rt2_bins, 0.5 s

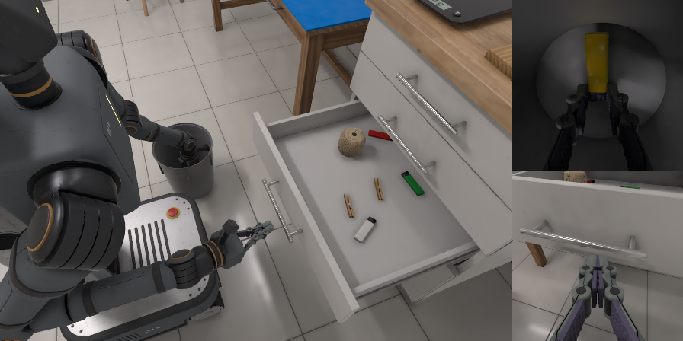R 381 -156 496, 91 26 -31, 28 -96 0, 0. L 257 404 46, 0 0 -100, 29 -96 0, 22. Camera 240 -480 1235, 20 55 -81, 94 -34 0

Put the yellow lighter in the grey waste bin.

0 128 128 128 128 128 128 255 126 126 121 128 128 128 134
